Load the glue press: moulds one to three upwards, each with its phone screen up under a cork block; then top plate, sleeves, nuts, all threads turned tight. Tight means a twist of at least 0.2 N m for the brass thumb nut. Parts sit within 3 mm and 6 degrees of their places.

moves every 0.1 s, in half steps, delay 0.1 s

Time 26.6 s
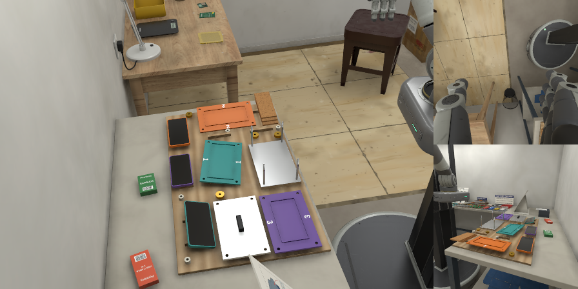C540 R638681659500600500499500400152t500408676i530590678m500590678r470590678e614585567

hold
B505500500
B519500500
B533500500
B541500500
B537500501
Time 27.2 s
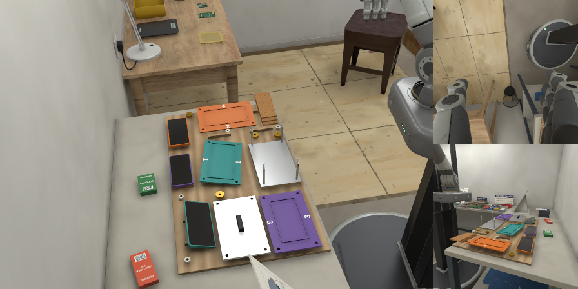C540 R628681659500600500499500400152t500408676i530590678m500590678r470590678e607585567

B525500501
hold
hold
hold
hold
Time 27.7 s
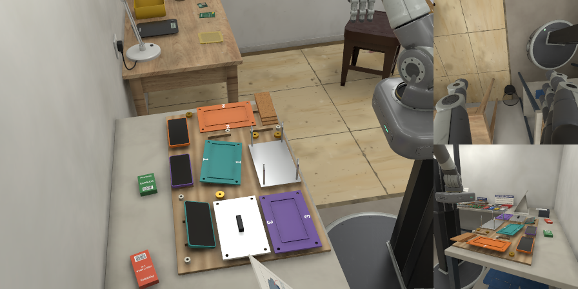C540 R620680659500600500499500400152t500408676i530590678m500590678r470590678e595585567

hold
hold
hold
R497500495500494500500
R491500490500488500500
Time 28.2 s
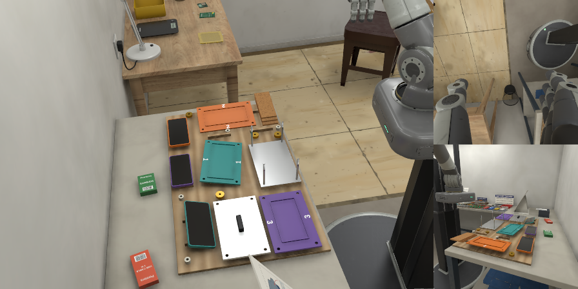C540 R619681659500600500500500400152t500408676i530590678m500590678r470590678e596585567

R485500483500480500500
R480502476500474500500
R474502470500464500500
R470502462498456500500
R466502457498452500500
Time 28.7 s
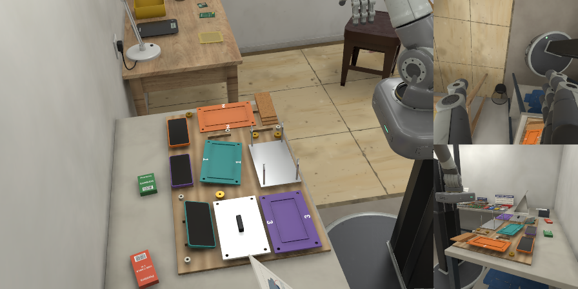C540 R614681653500600500526500403152t500408676i530590678m500590678r470590678e596581562

R462504454500448502500
R459504453499444502500
R461502452498444500500
R462502454498446500500
R459504453498446500500
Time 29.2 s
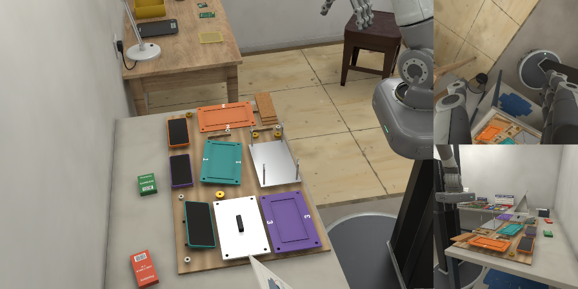C540 R603682640499600499571500430152t500408676i530590678m500590678r470590678e598574551

R459504453498446500500
R462504454498446500500
R462502454498446500500
R462502454498446500500
R459504453498446499500
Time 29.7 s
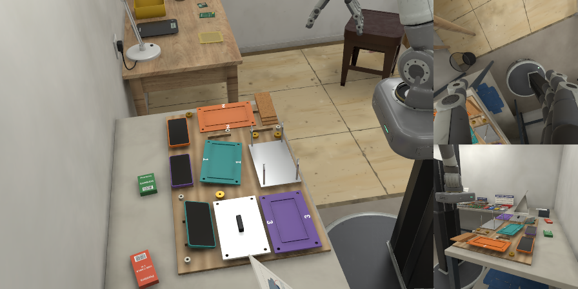C540 R592683627500600498597500476152t500408676i530590678m500590678r470590678e602568542

R459504453498444499500
R461504452498444500500
R461504452498446500500
R461504452498446500500
R460504455498446500500
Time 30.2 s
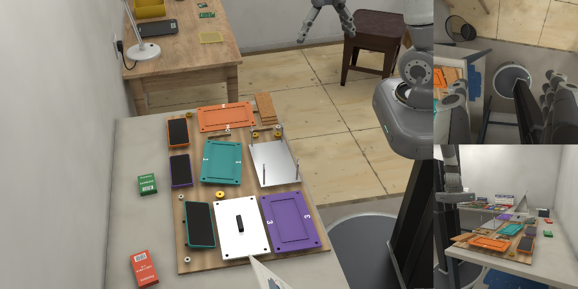C540 R581684614502600497596499529152t500408676i530590678m500590678r470590678e604565535

R460504455500446498500
R461504452500446498500
R459504453498444500500
R462504454498444500500
R461504452500446498500
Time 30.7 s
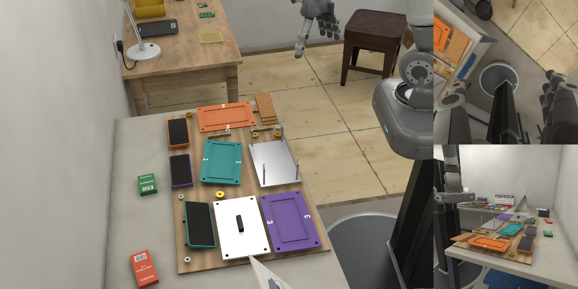C540 R570686601504600498567499575152t500408676i530590678m500590678r470590678e606563529

R461504452500446498500
R459504453498446500500
R460504455498446500500
R461506452500446498500
R461504452500446498500
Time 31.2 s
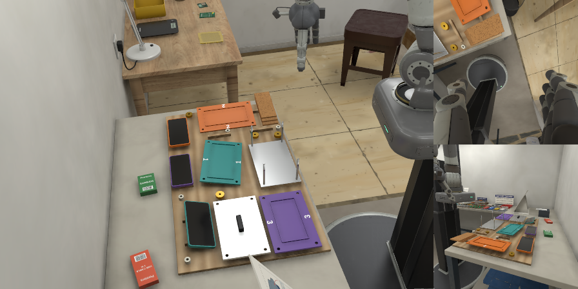C540 R559687588506600500519498598152t500408676i530590678m500590678r470590678e607562525

R461504452500446500500
R462506454500444500500
R462506454500446500500
R459504453500446500500
R461504452500446498500
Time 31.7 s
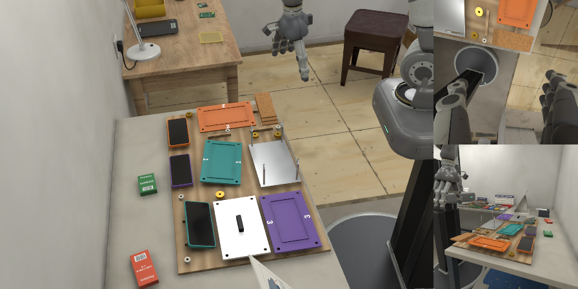C540 R548688574505600504466498594152t500408676i530590678m500590678r470590678e606561521

R463504452500446498500
R461506452500446500500
R461506452500446500500
R462506454500444500500
R462506454500444500500
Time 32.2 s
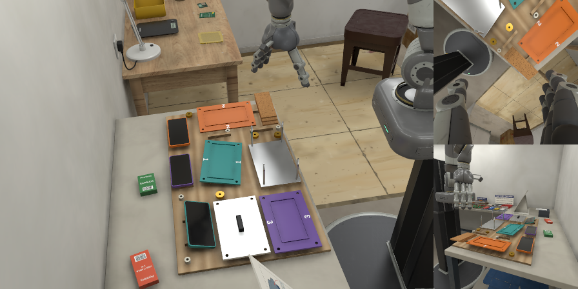C540 R537690561504600507423498564152t500408676i530590678m500590678r470590678e604562519

R462506454500446500500
R461506452500446500500e492502502
R461506452500446502500
R462504454500446502500
R461504452500444500500
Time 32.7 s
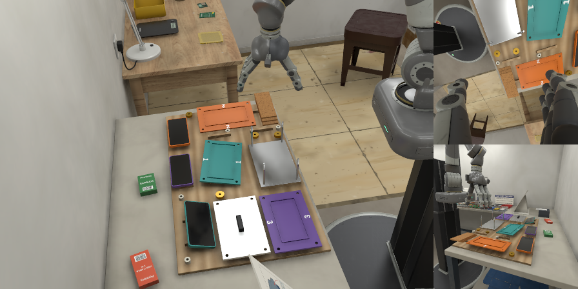C540 R526691548499600509401498515152t500408676i530590678m500590678r470590678e602562519

R462506454500446500500
R462508456500446502500
R462508454500446502500
R461508452500446502500
R462508454500446502500
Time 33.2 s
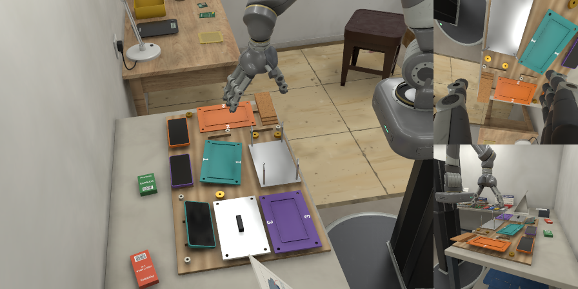C540 R515693535495600508408498462152t500408676i530590678m500590678r470590678e597564518

R462508454500444502500
R462508454500444502500
R460508455500446502500
R462510454500446500500
R462510456500446500500
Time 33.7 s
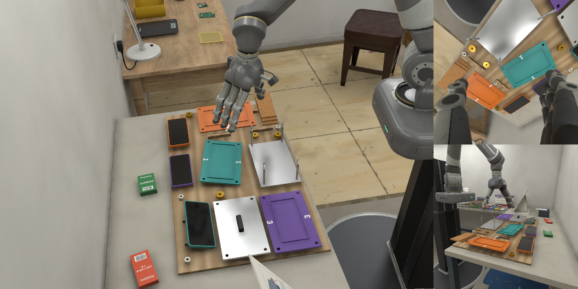C540 R504696522490599505440498420152t500408676i530590678m500590678r470590678e590566520

R464512457499448502500
R467512459499452502500
R470510464500458502500
R476512471500466502500
R480512478499474502500
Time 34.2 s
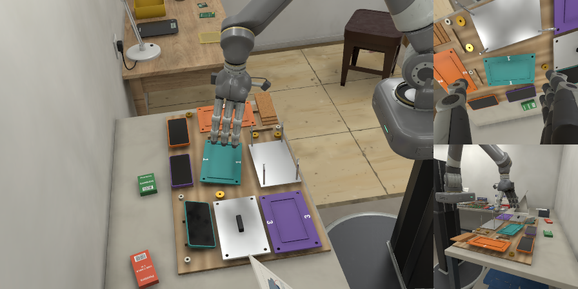C540 R494699511489599500482498402152t500408676i530590678m500590678r470590678e582571522

R488514486498484500500
R494514493500492500500
R497512497500496500500
R500510500
R500506502
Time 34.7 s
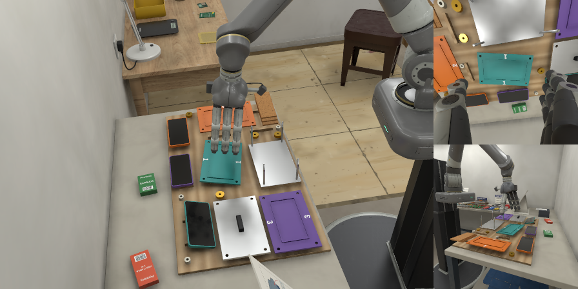C540 R492702508489599498494498400152t500408676i530590678m500590678r470590678e577574524

hold
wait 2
Rt500495498i500505498m500505498r500505498
Rt500486491i500514492m500514492r500514492
Rt500477484i500522486m500522486r500522486
Rt500478482i500521486m500521486r500521486
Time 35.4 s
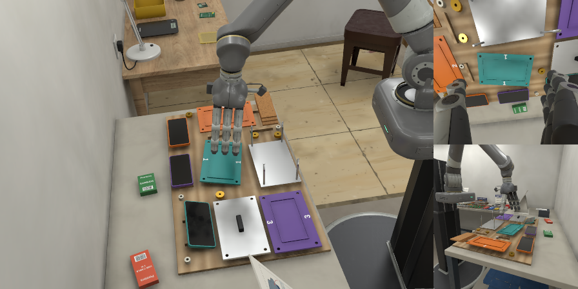C540 R492703508489599498494497400152t500403674i530595676m500595676r470595676e577574524

Rt500483486i500516488m500516488r500516488
Rt500491492
Ri500504497m500504497r500504497
hold
R500502500t500501501i500499500m500499500r500499500
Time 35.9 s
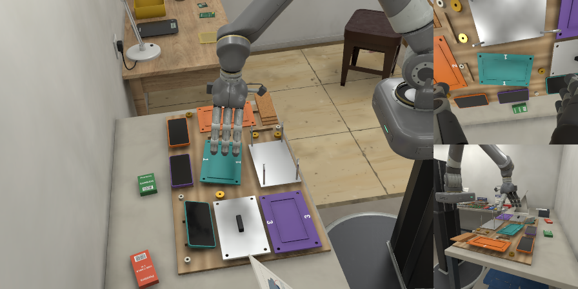C540 R492703508489599498494497400152t500381656i530618661m500618661r470618660e577574524

R498510500t500506504i500496502m500496502r500496502
R496520499t500503503
R491534498t500507505i500497502m500497502r500497502
R487546499t500500501i500501500m500501500r500501500
R487560499499500502500i500501500m500501500r500501500
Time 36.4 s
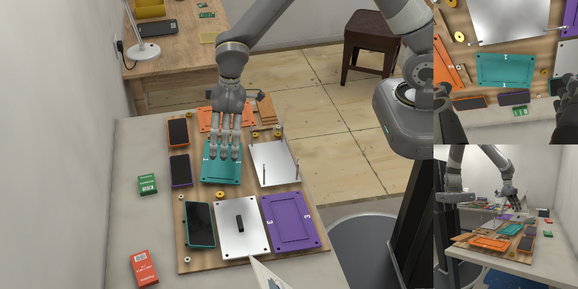C540 R491709508489599498494498400152t500385660i530614663m500614663r470614663e574576524

R485566500
R487558499
R489546499
R494532500
R498522500
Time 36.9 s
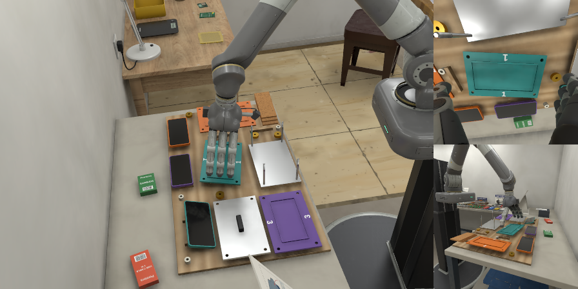C540 R487724508488599498494497400152t500384659i530615662m500615662r470615662e563584525

R500516500
R500510498
R500504500
hold
hold
R500500500
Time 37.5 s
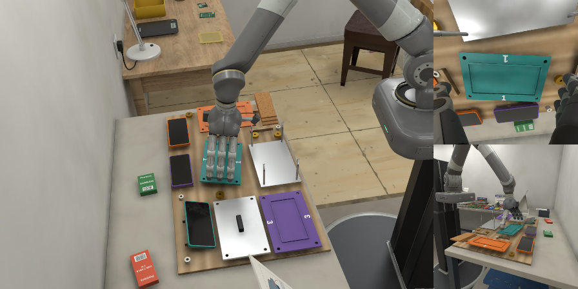C540 R487727508488599498494497400152t500384659i530615662m500615662r470615662e561587525

hold
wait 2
R500508500
R500516500
R498524499
R498528499
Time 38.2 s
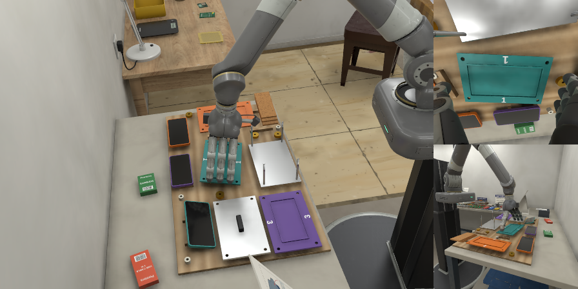C540 R487730508488599498494497400152t500384659i530615662m500615662r470615662e560587525

R498526500
R498518500
R498514500
R498512500
R500508500
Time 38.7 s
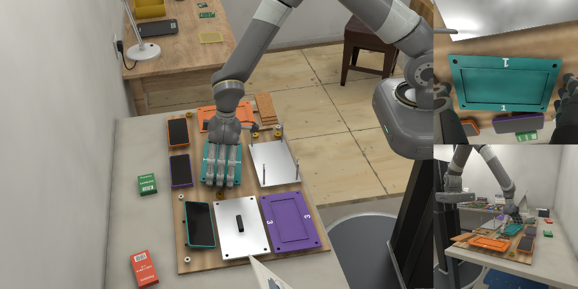C540 R486736508488599498494497400152t500384659i530615662m500615662r470615662e557591525

R500506500t500507505i500497501m500497501r500497501
R500506500t500508506i500496502m500496502r500496502
Ri500496502m500496502r500496502
R500502498t500499500i500496503m500496503r500496503
Rt500499499i500496503m500496503r500496503
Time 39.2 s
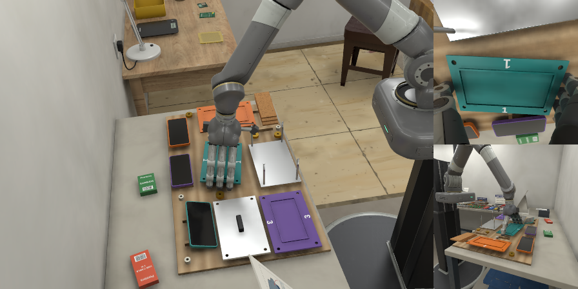C540 R486737508488599498494497400152t500388663i530611664m500611664r470611664e556592525

Ri500494504m500494504r500494504
Rt500506504i500499501m500499501r500498501
Rt500511507i500498501m500498501r500497501
Rt500516510i500496502m500496502r500496502
Rt500516509i500493503m500493503r500494503
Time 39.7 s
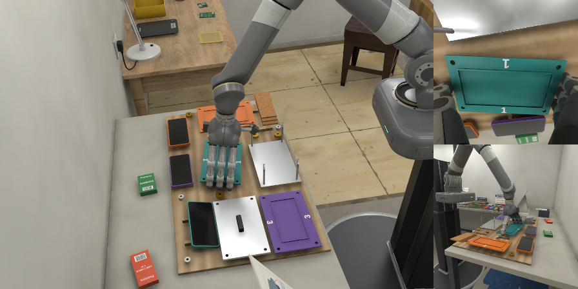C540 R486737508488599498494497400152t500388663i530609666m500609666r470609666e556592525

Rt500515509r500493504
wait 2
R500492500
R500480500
R500462500500500500500
R500444500
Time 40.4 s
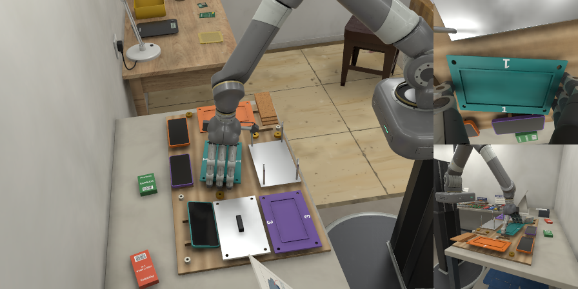C540 R486735508488599498494497400152t500389664i530609666m500609666r470609666e557591525

R504424499
R510414498500498498500
R524416498499496496500
R538424497501494496500
R557438496503492495500t500513507i500493504m500493504
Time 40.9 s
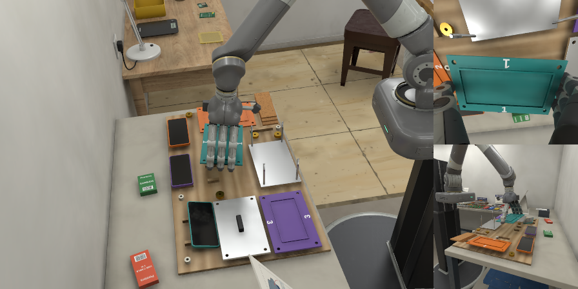C540 R489715507488599498496497400152t500389664i530609666m500609666r470609666e568580525

R573452494502490493500
R588472490502488491500
R597490490501486489500
R591504492501486489500
R581514492502488491500
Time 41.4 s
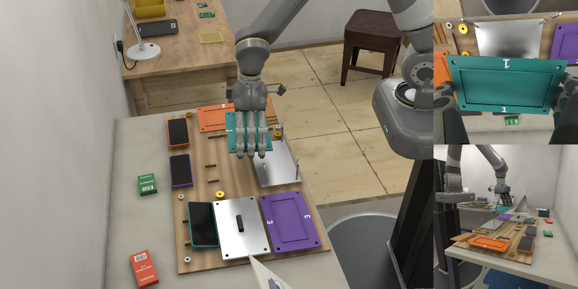C540 R510704505494600499506499400152t500389664i530609666m500609666r470609666e585569522

R563520495500492494500
R547520496500494494500
R531520498501496496500
R514520499
R506516499e486506512
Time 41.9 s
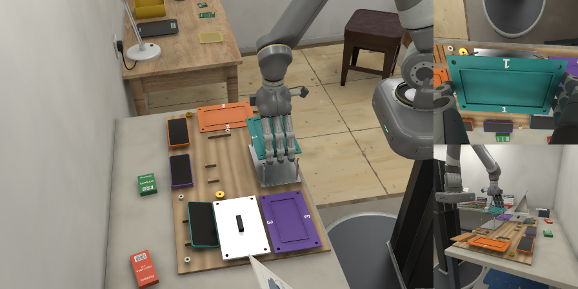C540 R526709504499600500514500401152t500389664i530609666m500609666r470609666e590566520

R502510500e488506511
Re495504503
R500502500
hold
hold
